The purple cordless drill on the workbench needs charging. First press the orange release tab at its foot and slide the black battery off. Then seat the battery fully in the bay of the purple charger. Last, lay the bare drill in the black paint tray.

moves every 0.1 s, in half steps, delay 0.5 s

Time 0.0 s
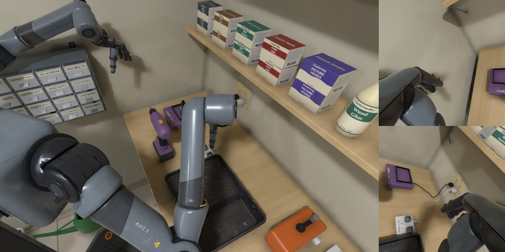C546 R524625365500600500532500595096t517487622i529606624m506607625r482607621e494635278 L425608453501600500467500406096t517513622i529394623m506393625r482393621e330580418

hold
Le494488498
Le492464494
Le491446490
Le492444488
Le495446487
Le496448485
L500498500e501448483
Le500458485
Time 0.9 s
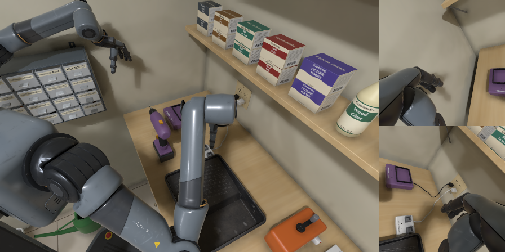C546 R524625365500600500532500595096t517487622i529606624m506607625r482607621e494635278 L425608453500600500467500406096t517513622i529394623m506393625r482393621e329573417

hold
hold
L497500501
hold
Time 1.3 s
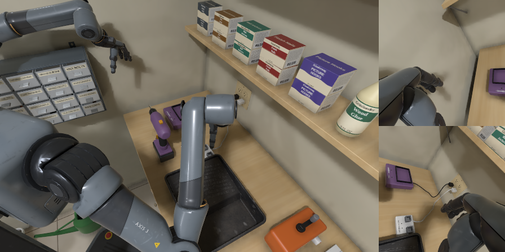C546 R524625365500600500532500595096t517487622i529606624m506607625r482607621e494635278 L425608453500600500467500406096t517513622i529394623m506393625r482393621e328562414

hold
Rt500499499i500502499
Rt500492497i501509496m500505498r500502499
Rt500485493i502517490m500514492r499509495
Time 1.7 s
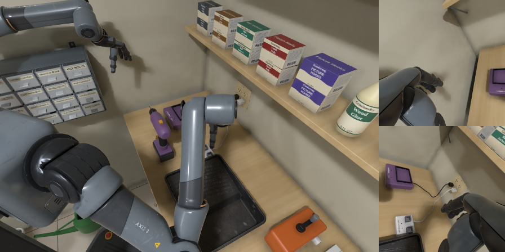C546 R524625365500600500532500595096t517487622i529606624m506607625r482607621e494635278 L425608453500600500467500406096t517513622i529394623m506393625r482393621e328559413

Rt500480488i502521486m500516489r498515490
Rt500484488i502513489m500515488r498517488
Ri501509490m500509492
Rt500496496m500508494r499508494
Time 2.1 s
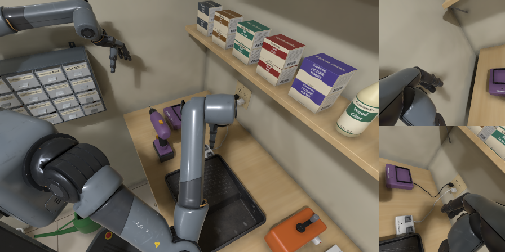C546 R524625365500600500532500595096t517485621i529607623m506608624r482607621e494635278 L425608453500600500467500406096t517513622i529394623m506393625r482393621e328560413

Rt500498498r499505495
Rt500500499i500500501m500501499r500502498 Lm500501500r500501500
R491512511499496508500t500501501i500499501m500498501 L513508486500506500500t500499500i500501500
R476532531496488520500t500504503i500497502m500497502r500498502 L530518465500516500500
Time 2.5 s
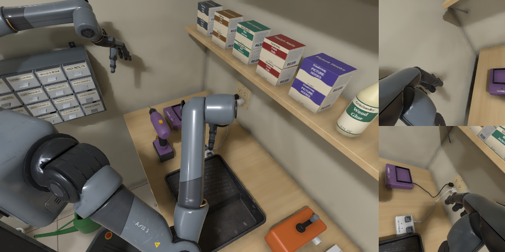C546 R524625365500600500532500595096t517465608i531626610m506627611r480625609e494635278 L425608453500600500467500406096t517513622i529394623m506393625r482393621e328560413

R467546547494482530500t500501500m500500501r500498502 L545524452500522500500t500497501i500502501m500502500r500501500
R465552551493482532500t500503502i500496502m500499500r500497503 L548526449500524500500t500497501i500502501m500504500r500504500
R465552551493482532500t500502501i500498502m500497502 L549526447500524500500t500499501m500502500r500502500
R464550550496482531500t500503503i500500501m500498501r500496503 L544526447500522500500t500499500m500502500r500502500
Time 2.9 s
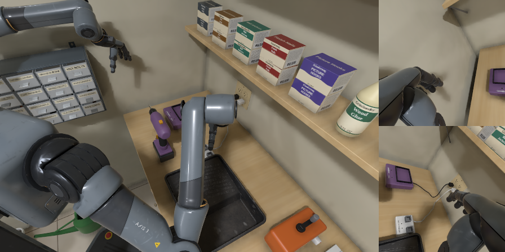C546 R523626366498600499531501595096t517464607i532629608m506630609r480629605e495635278 L426608452501600500465500406096t517512622i529395624m506394625r482394621e329560413

R464548550496482531500t500508505i500497502m500497502 L544526447500522500500t500499500i500501500
R462550549495484533500t500502503i500496503m500497503 L544526447500524500500
R463550552493484532500t500502504i499496504m500496504r500498502 L546526448500524500500t500497501i500501500m500501500r500501500
R463552552494482530500t500501503i500501500m500501500r500497503 L546526448500524500500t500493502i500503501m500502500r500502500
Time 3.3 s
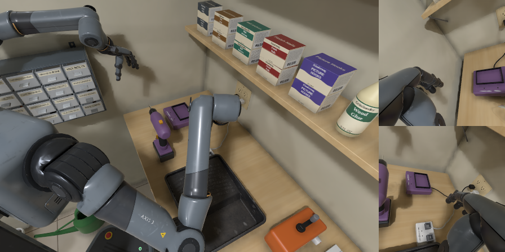C546 R515636376476597492517512598096t517467609i531625610m506628610r480626608e497635285 L436614441500600500450500413096t517510623i529397624m506397625r482397621e333562415

R463552552496482531500t500508504i500497501m500498500r500497503 L546526448500524500500t500499500i500502500m500501500r500502500
R462552549496484531500t500498499i499495504m500495504r501495503 L544526447498524499500t500496501i500504501m500502500r500503500
R462552549494484530500t500499499m500494505r500497502 L544526447499522497500t500502499i500501499m500502500
R462552549494482530500i500499501m500498502 L544526447501522498500t500499500i500501500r500502500
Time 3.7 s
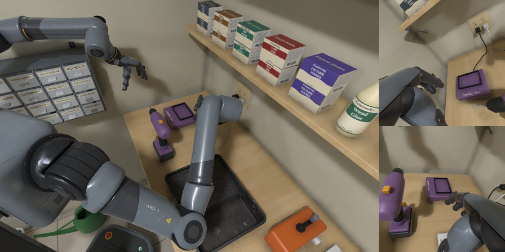C546 R507647387456588483500519598096t517471614i531622613m506624614r480623611e498638296 L445619430500600500436500423094t517508623i529398625m506398624r482398621e340564416

R463552552494482530500t500501500i500497502m500497502r500498501 L544526447500524500500t500492502i500504501m500503501
R463554552494484530500i500497502m500497502r500497502 L546528448500524500500t500499500i500501500m500502500r500502500
R461554551494484530500t500502500i499496503m500496503r500496502 L546526448500524500500i500501499m500502500
R461552551496484531500t500503501m500497502 L544526447500522500500t500503498
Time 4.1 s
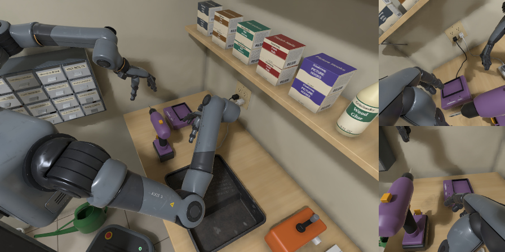C546 R498657397440575472482521596096t517475616i530619616m506620617r481618614e497640309 L455625418500600500423500436087t517505624i528402625m506400624r483401621e348567416

R470538535497488523500t499500500i500497501m500499500 L532518461500516500500t500498500i500501500m500502500
R485518515498494510500t500504502i500496502m500498501 L514508482t500500499i500499500m500501500
Rt500501500i500500499m500500501 L502500494t500501500
Rt500501500i500499500m500499500
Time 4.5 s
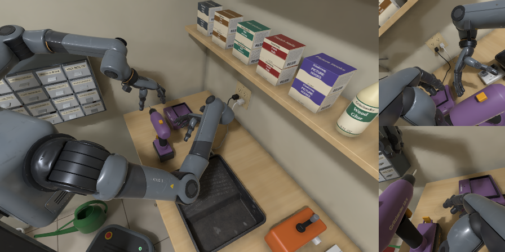C546 R490668408429557460465520591096t517477617i530615618m506616619r481615616e493640326 L465631407500600500413500450082t517502625i528404625m506403625r483403621e357571416

Rt500505502i500497501m500498500
Rt500501500i500501500m500500499
R496504498m500501500 L499506502t500497500i500503500m500502500r500503500
R478512491t500498499 L500528500m500501500
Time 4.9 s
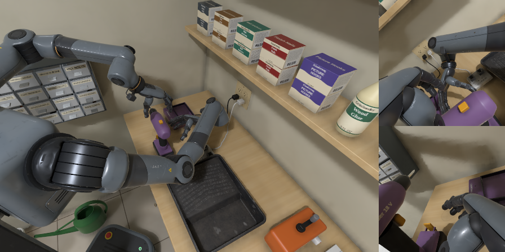C546 R486673413425548454457517589096t517480618i530612620m506614621r481614617e491638336 L469634402499600500410500457082t517503624i528404625m506404625r483403621e362573415

R458522480500498500500m500501500r500499501 L502550496t500490501i500506501m500503500r500504500
R454524476t500503501i500498501 L502556496500498500500t500497500i500503500m500503500r500503500
R459522478t500501501i500499501m500498501r500499501 L501552498t500495500i500504500m500502500r500505500
R464520482t500502501i500499501m500499501r500499501 L500548500t500486500i499509500m500505500
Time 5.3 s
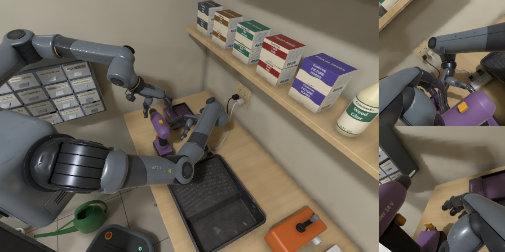C546 R486673413425549455457517589096t517481618i530612620m506614620r481614617e491639336 L469634402500600500410500457082t517503624i528404625m506404625r483404621e362573415

R468518484t500506502i500496501m500497501r500498501 L498546499t500498500i500503500m500505500r500505500
R470518485t500501500i500498501m500500501 L498544499t500499499i500504500m500505500r500505500
R471516486t500504501i500496501m500499500 L500540500t500505499i500504500m500505500r500505500
R482510490t500498500i500501500m500499501 L501524498m500505500r500505500
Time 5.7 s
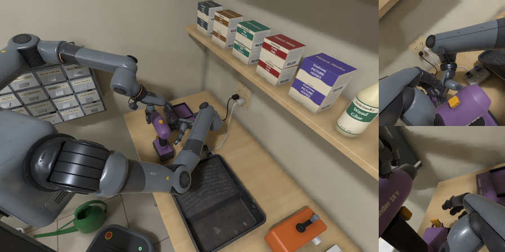C546 R477678408426549454457517588096t517482619i530612620m506614620r481613618e488645329 L469645401500600500410500456071t517496624i528410625m506407625r483409621e364577415

R494502498t500501500i500499500 Lt500503500i500504500m500505500r500505500
Rt500505502i500498501m500497501 Li500505500m500505500r500505500
Rt500501500i500499500m500499500r500496502 Li500505500m500505500r500505500
Rt500509503i500495502m500497501r501494502 Li500505500m500505500r500505500
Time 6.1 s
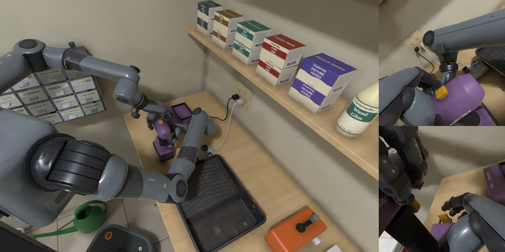C546 R470682405426549454457517588096t517485620i529609621m506613622r482611619e485649324 L469654401499600500410499456061t517492624i527416625m506413625r484415621e365582415

Rt500499501i500499501m500496502r500496502 Li499506500m500505500r500505500
Rt500503502i499494502m500490502r501493501 Li499506500m500505500r500505500
Rt500505501i499493501m500489501r501488501 Li500501500m500505500r500499500
Rt500508501i499493501m500502499r500498500 L498500499m500505500
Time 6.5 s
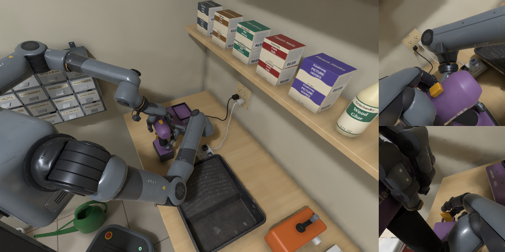C546 R470682405426549454457517588096t517488621i529607622m506610622r482610619e485649323 L470655401500600500410500456057t517495624i526422625m506420625r485421621e365582415

Rt500507502m500498501r500499500 Lm500505500
Rt500519503i499490502m500494501r500497501 Lt500491500i499507499m500502499r500501500
Rt501531503i499483503m500489502r500494501 Lt501481499i499513497m500504498r500502500
Rt501536501i499480502m500488501r500493501 Lt502471496i499517495m500507497r500504499
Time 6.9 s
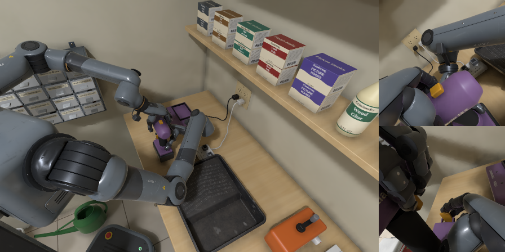C546 R470682405426549454457517588095t517491623i529602624m506604624r482602621e485649323 L470655401500600500410500456052t517495624i526427625m506426625r485424621e365582415

Ri499484502m500487501 Lt502473495i499517495m500508497r500505499
Ri499487501m500486501r500492502 Lt502472494i498522494m500513497
Ri499487501 Li498522494m500513497r500504500
Li498522494m500513497
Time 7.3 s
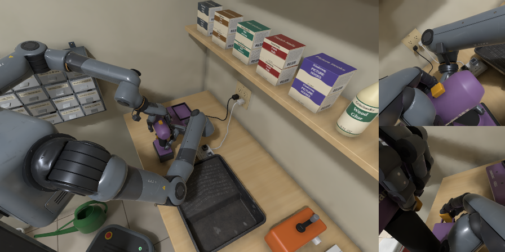C546 R470682405426549454456517588090t517494624i528597625m506605624r482603621e485649323 L470655401500600500410500456042t517487624i526430625m506428624r485424621e365582415

hold
Lr500504499
R497504501 L497498503
R496506505 L494500504
R494506508 L492500508
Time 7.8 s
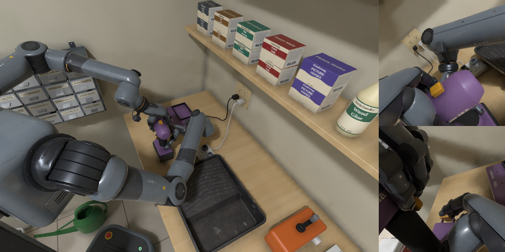C546 R470682405426549454456516589088t516495624i528595625m506605624r482603621e485649323 L470656401500600500410500456036t517484623i526431625m506431625r485426621e365582415

R493506512t502535501i500487501r500494501 L492502514
R492506514 L491500516
R490504518 L488500519
R487502525 L487498525
R485502530 L485496530
R483500534 L481496533
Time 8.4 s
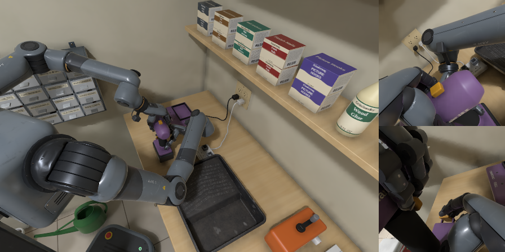C546 R469682405425549455456516589088t517495624i528595625m506605624r483601622e484649325 L469656402500600500410500456036t517483623i526431625m506431625r485426621e364582415

R484500532t500524502i500490501m500490501r500499500 L482496532
R490500519499500497500t500507501i500497500m500497500 L488496517
Rt500499500i500501500m500501500r500501500 L496496505500500500500
R500500500t500499500i500501500m500501500r500502500
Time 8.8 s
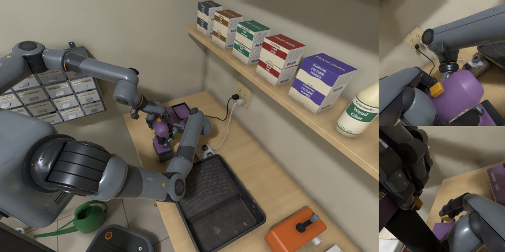C546 R467682409426549454456516588088t517495624i528595625m506605624r483597622e483648329 L467656406500600500410500456036t517484623i526431625m506431625r485426621e361583416

Rt500499500i500500501m500502500r500503500
Rt500499500i500500501m500503500r500504500
Rt500494498i501505499m500506497r499507499
Rt500492497i501510497m500507497r499514497
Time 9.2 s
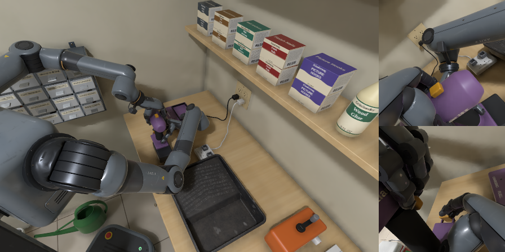C546 R465682415426549454456517588090t517494624i528596625m506606624r483596622e483647332 L464656412500600500410500456036t517483623i526431625m506431625r485426621e358583417

Ri501509496m500503498r499510497
Ri501505497m500499500
Ri500500499m500497501 L498492499
Ri500501499 L498486499
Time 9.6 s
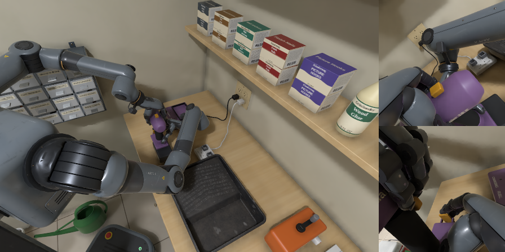C546 R465682415426549454457517588096t517491623i529602625m506609624r483599622e483647332 L464656411500600500410500456036t517484623i526431625m506431625r485426621e358583417

Rm500499501 L500478500
Ri500504498
Ri501505497
Ri501506496 L499484497
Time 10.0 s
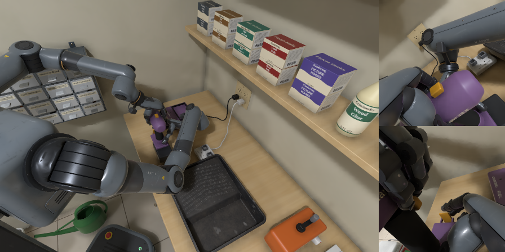C546 R465682415426549454456517588096t517484620i529608623m506612622r482610619e483647332 L465656411500600500410500456036t517484623i526431625m506431625r485426621e358583417

Ri501506495
Ri501506495
Ri500501498
Ri500499501
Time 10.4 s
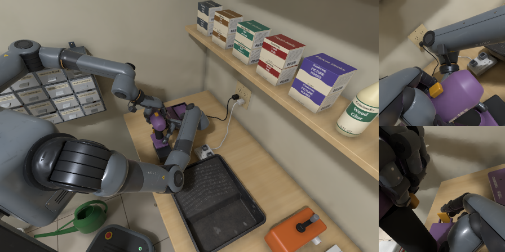C546 R465682415426549454456517588096t517484620i529607623m506611623r482610619e483647332 L465654411500600500410500456036t517484623i526431625m506431625r485426621e358582417

R499498497i500497503 L497492497
R497496497
hold
hold
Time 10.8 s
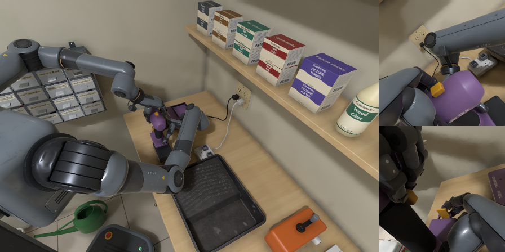C546 R465682415426549454456517588096t517484620i530612619m506611623r482610619e483647332 L465653411500600500410500456036t517484623i526431625m506431625r485426621e358581417

L499494497
hold
R516490503504500495500t500495497i500504497m500504497r500504497
R542476509507498488500t500497498i500503498m500502499r500502499
